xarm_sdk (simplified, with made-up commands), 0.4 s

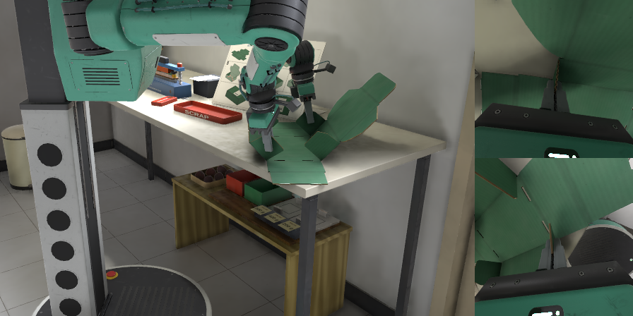R 455 -30 53, 16 27 -95, -33 -89 -31, 2. L 596 215 61, 21 -1 -98, 0 -100 1, 2. Base. Camera 384 -1278 483, -1 94 -35, 100 1 0
right.set_servo_cartesian([454.9, -30.5, 53.5, -162.0, -3.3, -21.4])
right.set_gripper_position(16)
left.set_servo_cartesian([596.1, 214.9, 60.8, 179.5, -12.3, -0.1])
left.set_gripper_position(16)
base.move(0.0, 0.0, 0.0)

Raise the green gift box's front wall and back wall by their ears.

right.set_servo_cartesian([468.9, -35.8, 48.5, -164.0, 12.2, -29.6])
right.set_gripper_position(9)
left.set_servo_cartesian([579.4, 214.6, 56.0, 179.4, -27.1, -0.5])
left.set_gripper_position(0)
base.move(0.0, -0.1, 0.0)
